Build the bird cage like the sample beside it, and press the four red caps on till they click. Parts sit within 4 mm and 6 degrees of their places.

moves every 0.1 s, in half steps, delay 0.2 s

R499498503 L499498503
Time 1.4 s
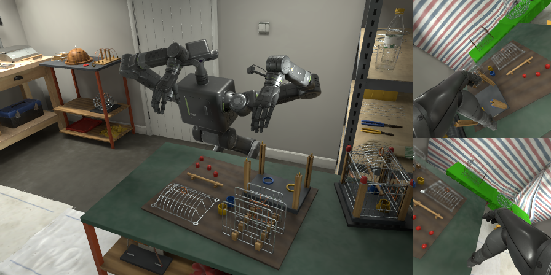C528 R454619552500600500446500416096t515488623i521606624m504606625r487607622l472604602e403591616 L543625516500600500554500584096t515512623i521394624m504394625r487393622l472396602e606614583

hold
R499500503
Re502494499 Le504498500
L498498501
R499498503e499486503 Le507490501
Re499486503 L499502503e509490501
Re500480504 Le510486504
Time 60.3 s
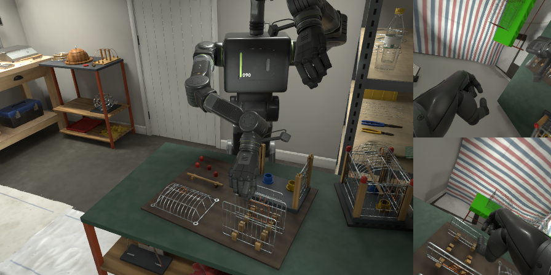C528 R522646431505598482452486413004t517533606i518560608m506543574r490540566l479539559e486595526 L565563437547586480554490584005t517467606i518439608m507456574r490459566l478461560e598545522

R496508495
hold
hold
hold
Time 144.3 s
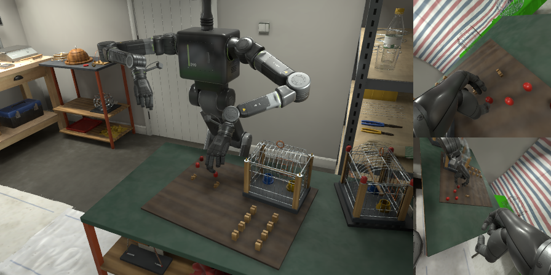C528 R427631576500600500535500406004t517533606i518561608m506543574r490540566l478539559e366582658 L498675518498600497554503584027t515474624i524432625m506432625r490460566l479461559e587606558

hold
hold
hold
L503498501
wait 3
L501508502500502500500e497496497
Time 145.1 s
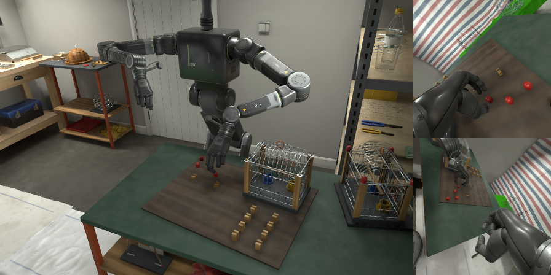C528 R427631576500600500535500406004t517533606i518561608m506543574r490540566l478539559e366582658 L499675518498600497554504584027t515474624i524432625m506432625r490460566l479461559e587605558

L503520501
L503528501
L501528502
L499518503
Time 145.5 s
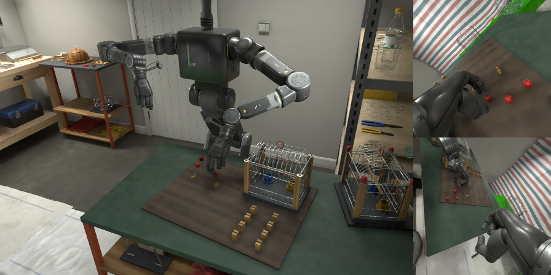C528 R427631576500600500535500406004t517533606i518561608m506543574r490540566l478539559e366582658 L499677518498600497554504584027t515474624i524432625m506432625r490460566l479461559e587605558

L498510501
hold
hold
hold
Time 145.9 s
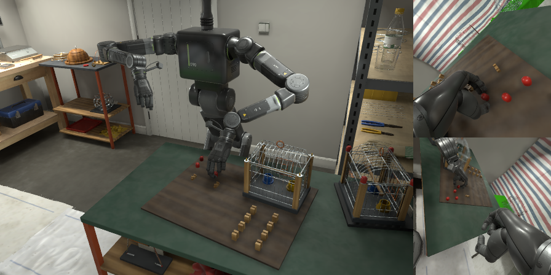C528 R427631576500600500535500406004t517533606i518561608m506543574r490540566l478539559e366582658 L499681518498600497554503584027t515474624i524432625m506432625r490460566l479461559e586607558

Lt500499500i500503500m500502500
Lt500497500i500505500m500504500
hold
Lt500497500i500505500m500504500
Li500505500m500504500
Lt500498500i500505500m500504500
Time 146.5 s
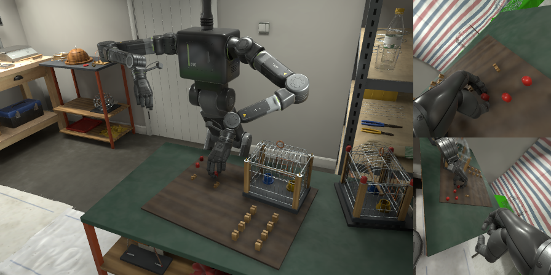C528 R427631576500600500535500406004t517533606i518561608m506543574r490540566l478539559e366582658 L499681518498600497554503584021t515472624i524436625m506435625r490460566l479461559e586607558

Lt500497501i500505500m500504500
Li500505500m500504500
Lt500496500i500506500m500504500
Lt500499500m500504500
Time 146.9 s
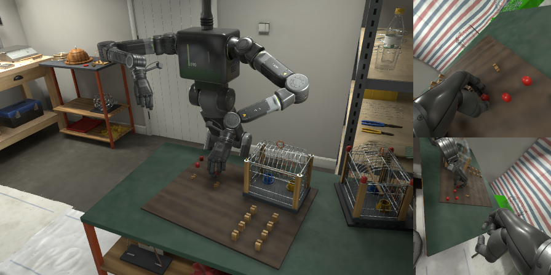C528 R427631576500600500535500406004t517533606i518561608m506543574r490540566l478539559e366582658 L499681518498600497554503584014t515470624i524442626m506439625r490460566l479461559e586607558

Lt500495499i499502499m500501500
Lt501489497i498504498m500503498r500499499l500500499
Lt501484495i498506497m500505497r500500497l500500497
Lt502484495m500506497l501500497
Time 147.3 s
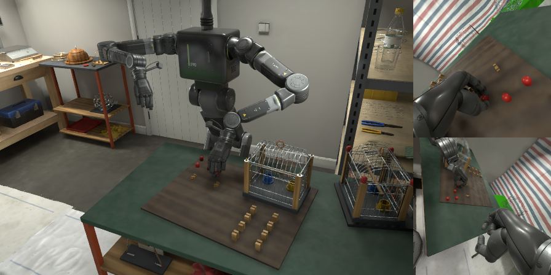C528 R427631576500600500535500406004t517533606i518561608m506543574r490540566l478539559e366582658 L499681518498600497554503584011t515470625i524445626m506442626r490460566l479461559e586607558

L499496503i498508497m500507497r500500497
L499484503r500500497l501499498
L501466502l500500498
L505438496500498500500r500500497l500500498
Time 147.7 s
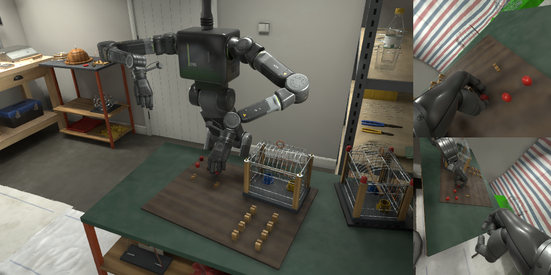C528 R427631576500600500535500406004t517533606i518561608m506543574r490540566l478539559e366582658 L499681518498600497554503584009t515467624i524445625m506442625r491460563l479461557e586607558

L510416492500496500500l500500498
L518398480499490498500r499500497l500499498
L527392467500484500500
L542394450500476500500
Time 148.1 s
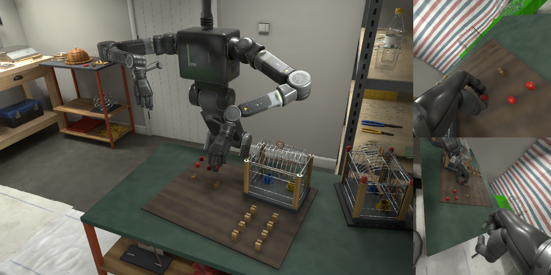C528 R427631576500600500535500406004t517533606i518561608m506543574r490540566l478539559e366582658 L500672517498600497553503585009t515467624i524445626m506442625r491460559l479461554e588603558

L553406441500472500500r500499499l500499498
L561416429500466500500
L565424423500464500500
L570428419500462500500r500498499
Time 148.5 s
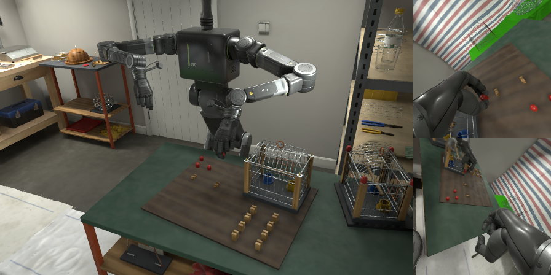C528 R427631576500600500535500406004t517533606i518561608m506543574r490540566l478539559e366582658 L506654510499600497543504590009t515467624i524445626m506442625r490460558l478460553e592595559

L567436422499464498500
L558454432499468498500e494486492
L543478447500474500500
L528500469500484500500
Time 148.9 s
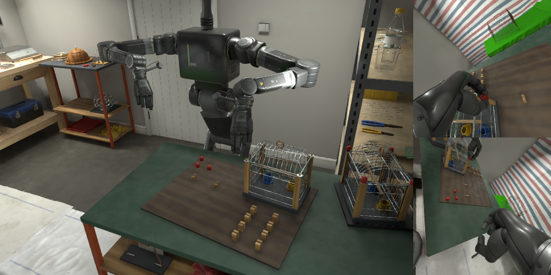C528 R427631576500600500535500406004t517533606i518561608m506543574r490540566l478539559e366582658 L520639493499600497518503598009t515467624i524445626m506442625r490458556l478459551e594591559

L514512486500492500500
L504512498
L501506502497498499500
hold
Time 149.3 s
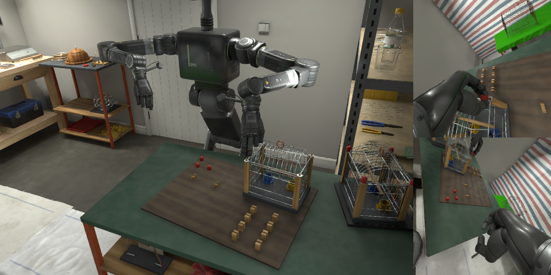C528 R427631576500600500535500406004t517533606i518561608m506543574r490540566l478539559e366582658 L526637485500600497506503600009t515467624i524445626m506442625r490458556l478459551e593590558

hold
L499496503
hold
hold
L497496503
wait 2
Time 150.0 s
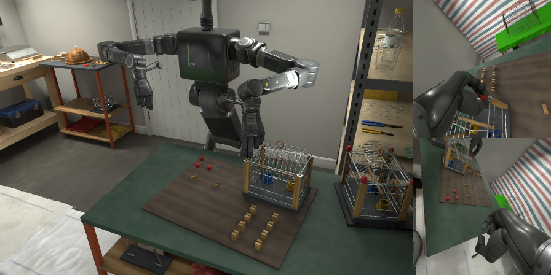C528 R427631576500600500535500406004t517533606i518561608m506543574r490540566l478539559e366582658 L527638484500600496504504600009t515467624i524445626m506442625r490458556l478459551e592590558

hold
L495502504
L493508503
L493510503
L497508503
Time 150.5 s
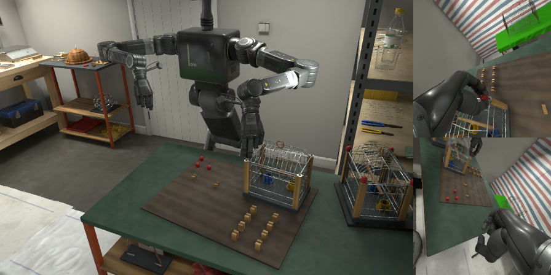C528 R427631576500600500535500406004t517533606i518561608m506543574r490540566l478539559e366582658 L526638484500600496504504600009t515467624i524445626m506442625r490458556l478459551e592591557

L499506503i499507497m499508496l500499500
L499506503
L501506502
L501506502
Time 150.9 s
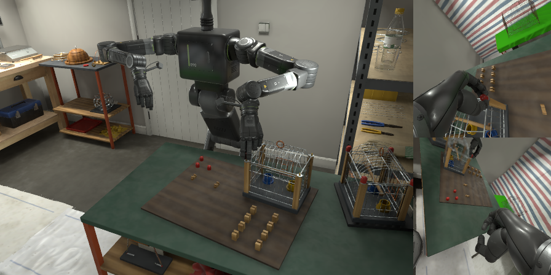C528 R427631576500600500535500406004t517533606i518561608m506543574r490540566l478539559e366582658 L525640485500600496504504600008t515467624i524445625m506442625r490458556l478458551e592591557

Lm500506498
hold
hold
hold
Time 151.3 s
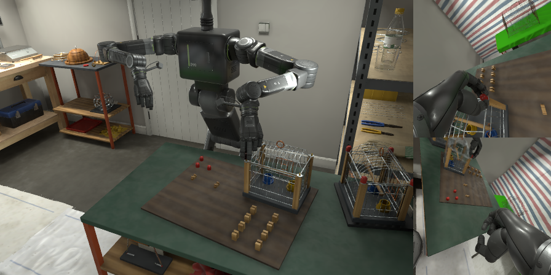C528 R427631576500600500535499406004t517533606i518561608m506543574r490540566l478539559e366582658 L525641485500600496504504600008t515467624i524445625m505443624r490458556l478458551e592592557

hold
Lt501493498i499504499m500503498
Lt501500500i500501500m500501500
Lt500501500i500499500m500499500
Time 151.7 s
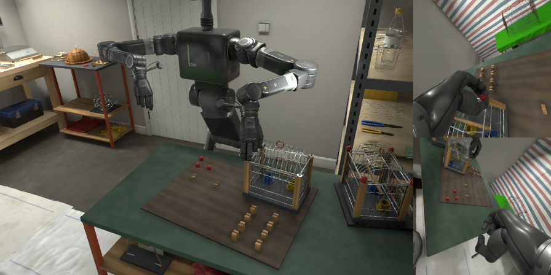C528 R427631576500600500535500406004t517533606i518561608m506543574r490540566l478539559e366582658 L526642484500600496504504600008t515467624i524445625m505443625r490458556l478458551e592592557

Lt500502500i500498500m500498500
Lt500502500i500498500m500498500
Lt500502500i500497500m500497500
Lt500503500i500493500m500495500r500500503l501502502
